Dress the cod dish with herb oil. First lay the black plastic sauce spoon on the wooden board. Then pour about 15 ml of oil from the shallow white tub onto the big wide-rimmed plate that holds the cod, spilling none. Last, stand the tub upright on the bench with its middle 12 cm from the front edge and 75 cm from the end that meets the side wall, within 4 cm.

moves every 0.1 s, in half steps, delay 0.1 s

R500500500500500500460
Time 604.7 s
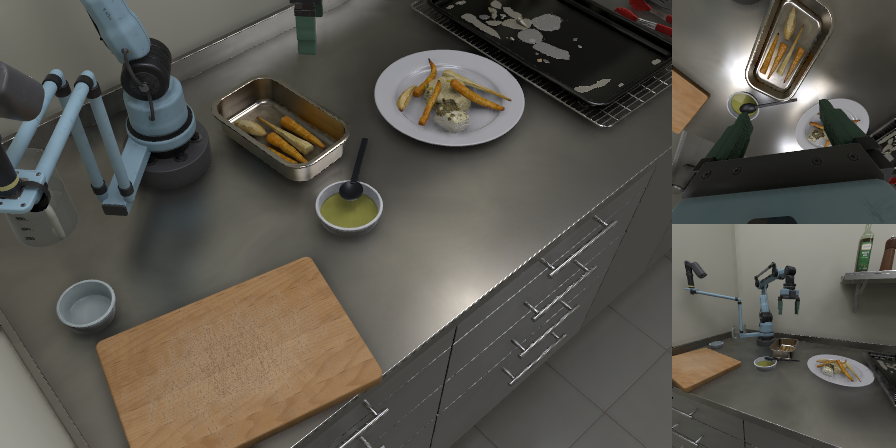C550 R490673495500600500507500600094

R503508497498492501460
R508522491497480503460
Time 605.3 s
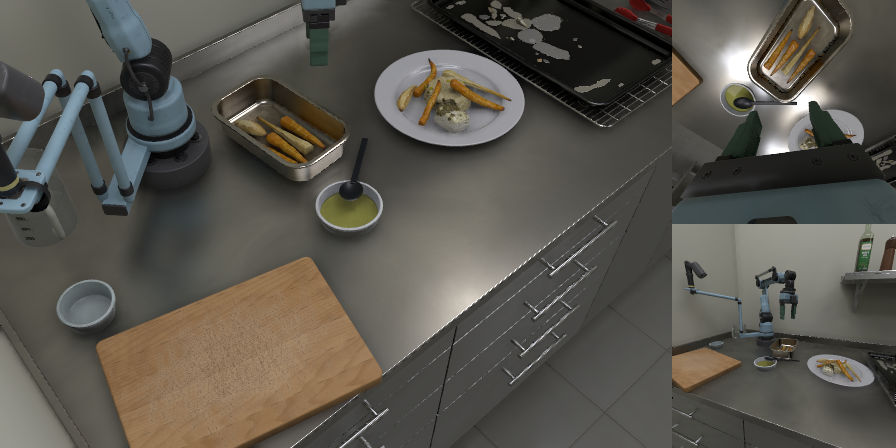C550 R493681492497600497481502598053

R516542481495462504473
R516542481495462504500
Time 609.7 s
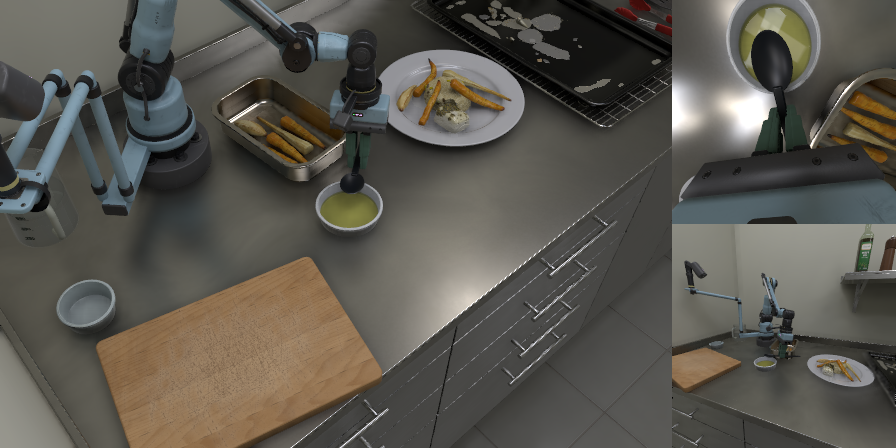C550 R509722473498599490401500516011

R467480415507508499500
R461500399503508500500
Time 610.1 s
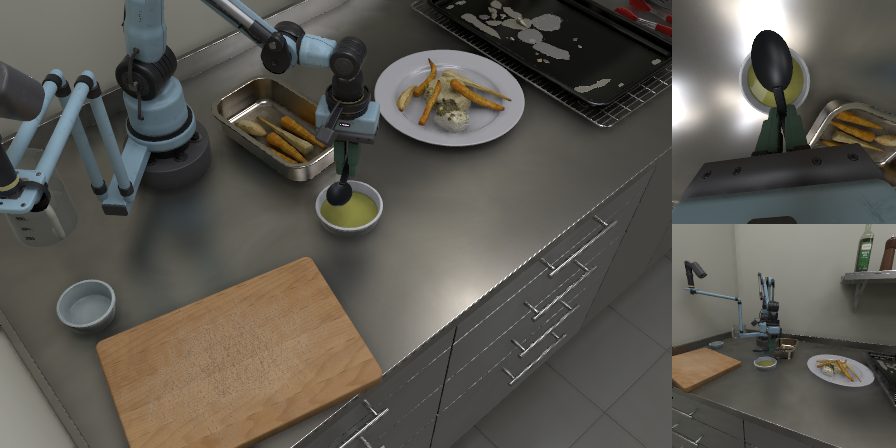C550 R502718456499600496402500521011

R458504396498510501500
R458506396500510500500
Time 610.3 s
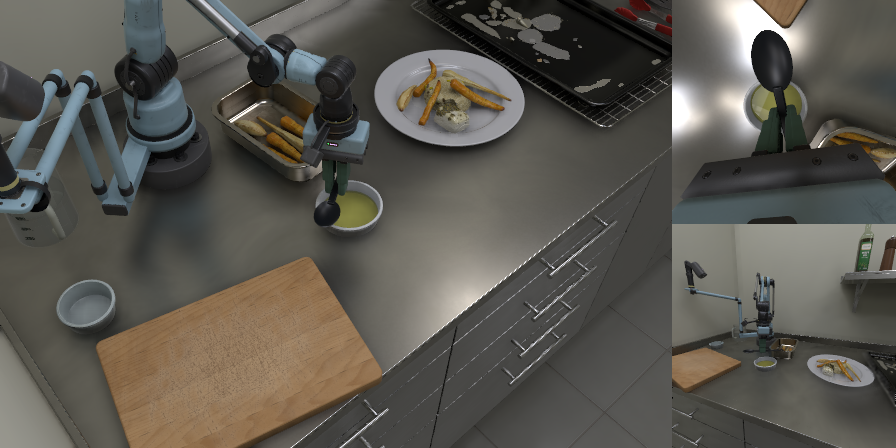C550 R498718445499600496403500524011

R458506399500508500500
R458504399498508501500
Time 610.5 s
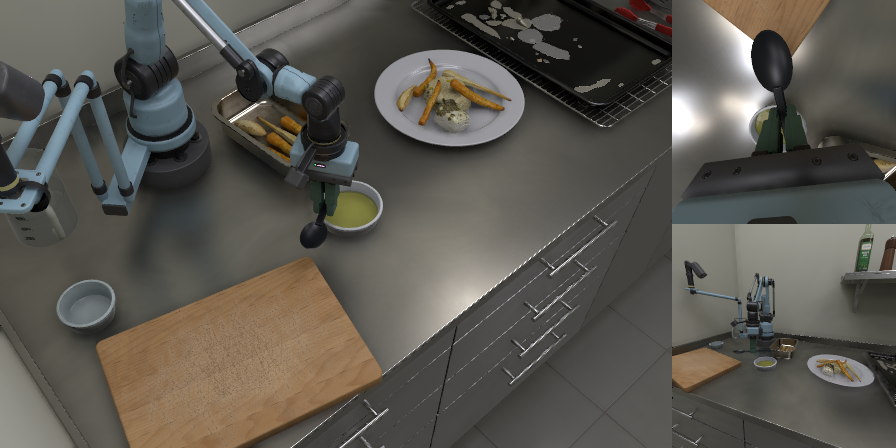C550 R493719435499600497404500527011

R458504396498508501500
R458504396500508500500
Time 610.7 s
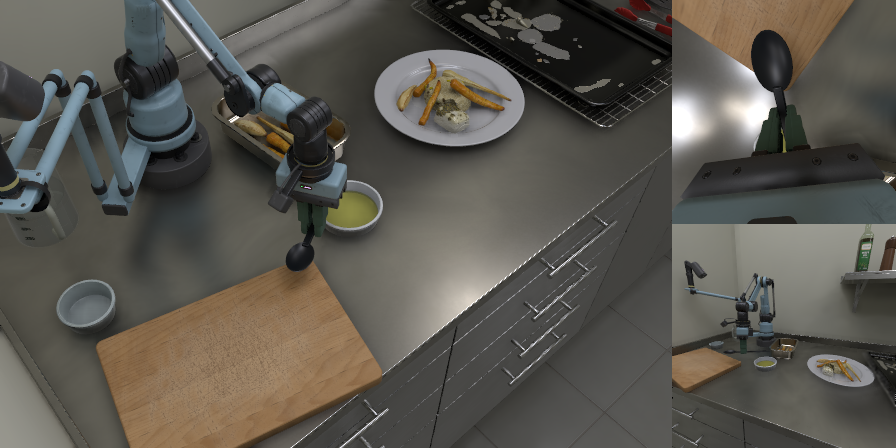C550 R489719424499600497405500530011

R458506396500508500500
R459506398497510500500
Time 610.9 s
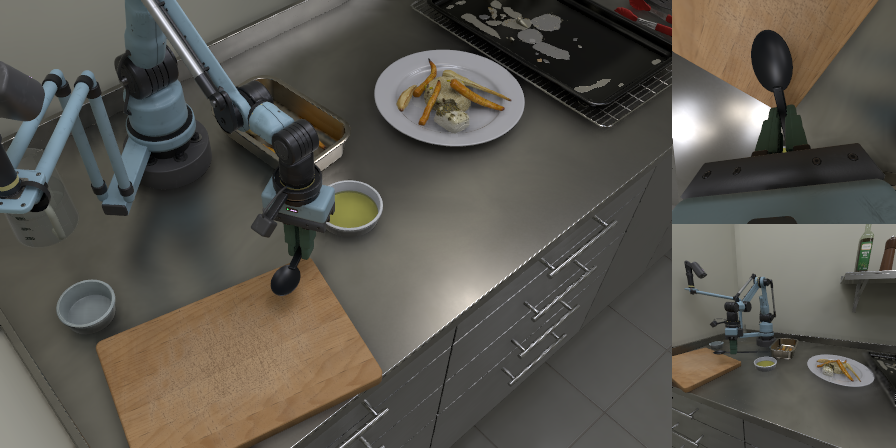C550 R484720414499600497406500533011

R459506398497510500500
R461512402500508500500
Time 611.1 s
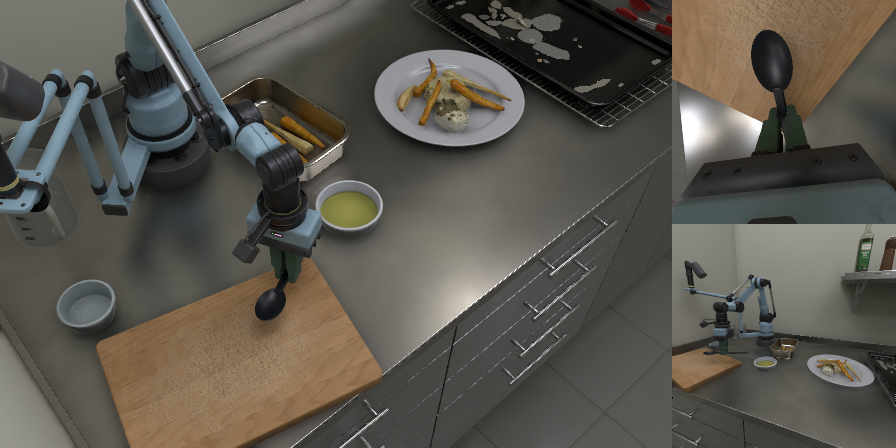C550 R480720403499600497407500536011

R464522409500508500500
R474538433
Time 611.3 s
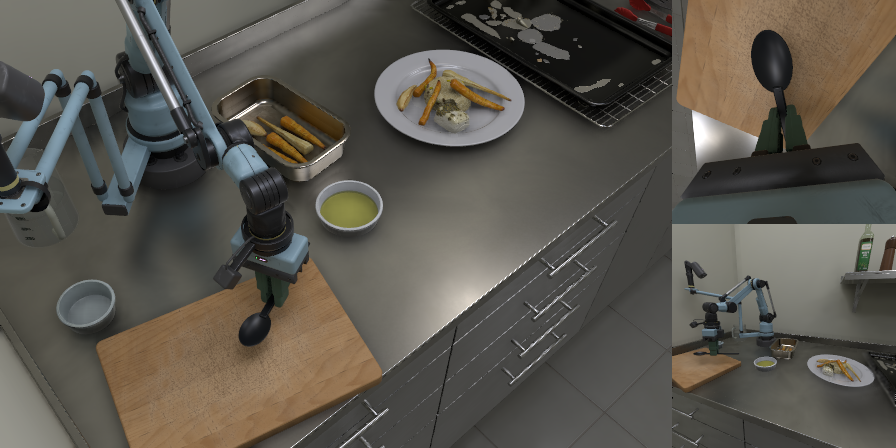C550 R476722393499600498408500539011

R485550461
R493544482
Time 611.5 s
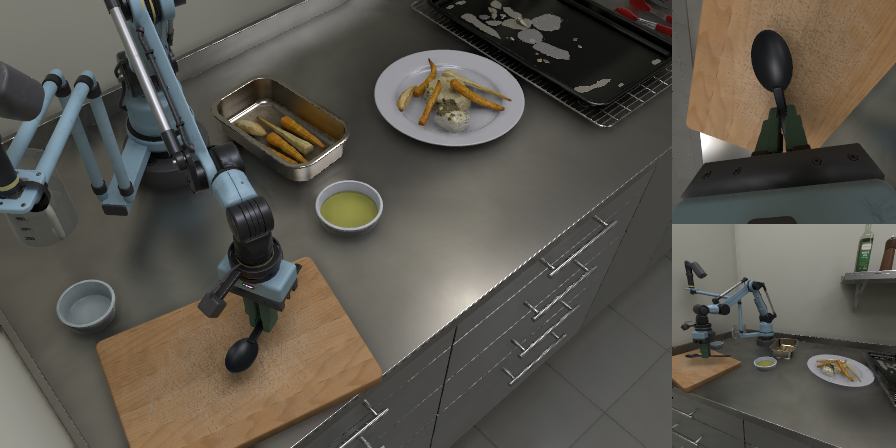C550 R473726386499600497409500540011

R499528496
R500514500
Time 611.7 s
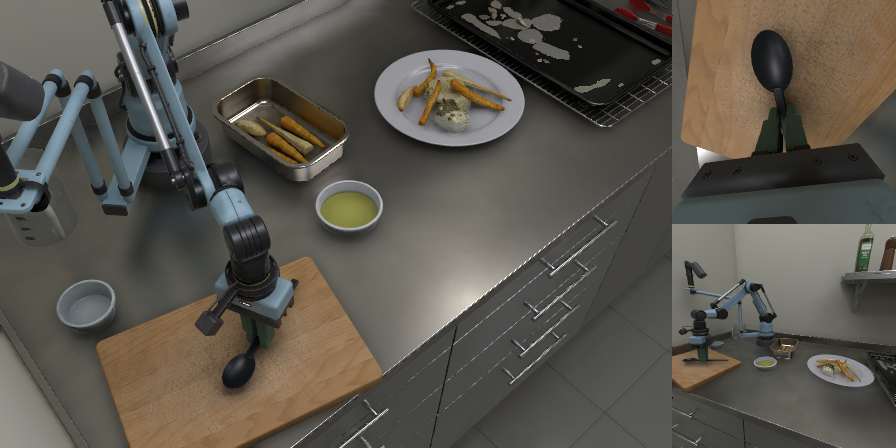C550 R473730385499600497408500540011

hold
hold
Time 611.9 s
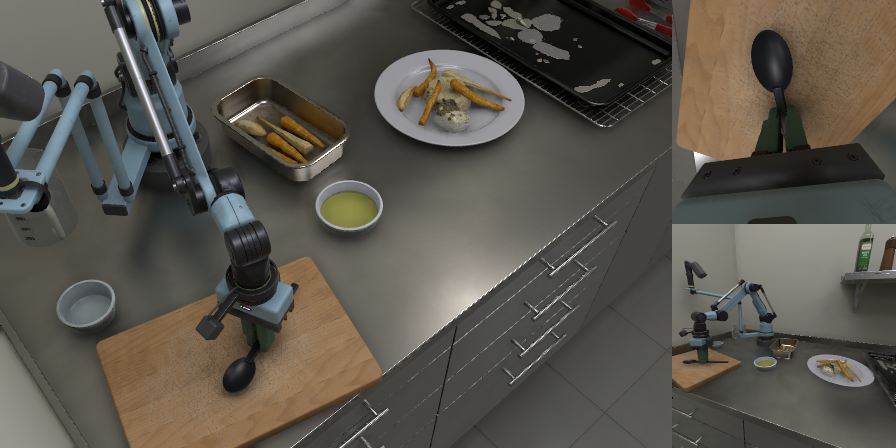C550 R473732385499600497408500540011

hold
R501500502500502500514
hold
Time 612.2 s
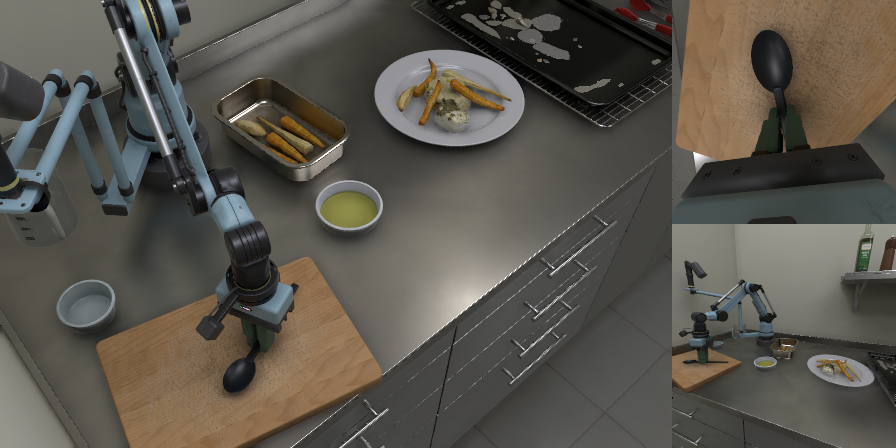C550 R473732385499600497409500541011

hold
hold
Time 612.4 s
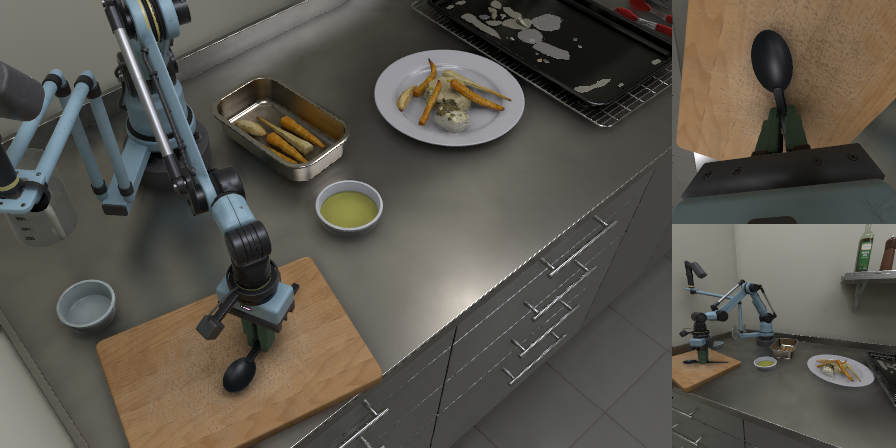C550 R473732385499600497409500541022

hold
hold
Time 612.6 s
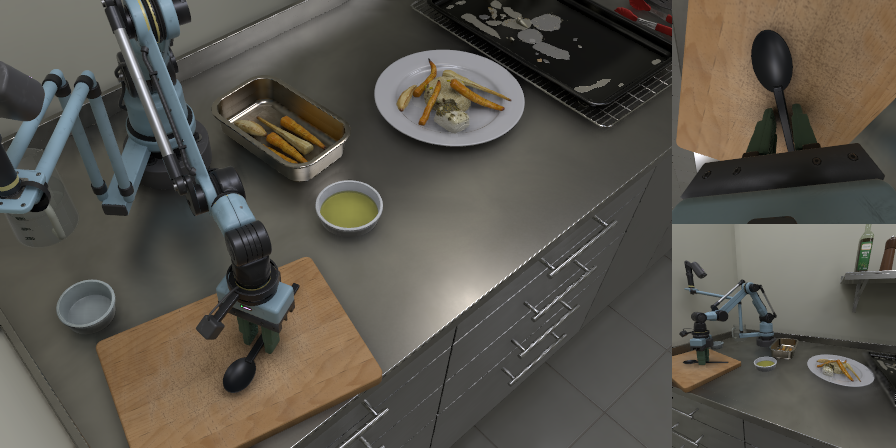C550 R473732385499600497409500541025

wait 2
R500478500
R501458504500498500500
R508456522502488499500
